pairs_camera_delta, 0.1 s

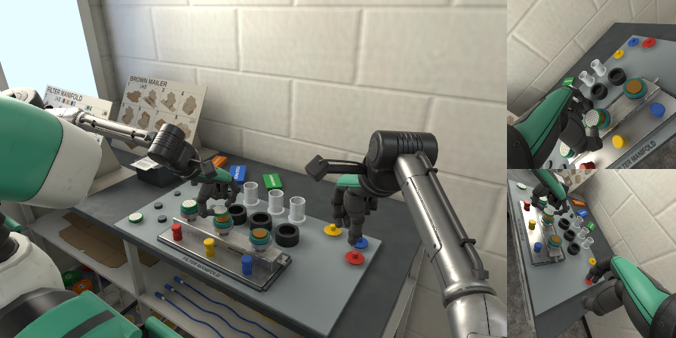R 165 105 622, 3 89 46, -9 -45 89, 34, tips 15 22 124, 24 71 126, 6 72 125, -10 40 66, -22 39 60. L -78 98 818, 2 89 45, -70 33 -64, 21, tips 17 -22 107, 17 -70 108, 7 -45 63, -10 -42 56, -22 -41 51. Base. Camera 564, -2 -89 -45

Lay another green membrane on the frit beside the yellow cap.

R: position x=-1 y=+0 z=+0 grip=-1 thumb thumb_x=+0 thumb_y=+0 thumb_z=+0 index index_x=+0 index_y=+0 index_z=+0 middle middle_x=+0 middle_y=+0 middle_z=+0 ring ring_x=+0 ring_y=+0 ring_z=+0 little little_x=+0 little_y=+0 little_z=+0 | L: position x=+4 y=+6 z=+1 rotation rx=-0.1 ry=+0.2 rz=-0.4 grip=-15 thumb thumb_x=+0 thumb_y=-3 thumb_z=-2 index index_x=+1 index_y=+6 index_z=-2 middle middle_x=+0 middle_y=+1 middle_z=+0 ring ring_x=+0 ring_y=+0 ring_z=+0 little little_x=+1 little_y=+1 little_z=+0 | base forward=+0 left=+0 turn_left=+0.0
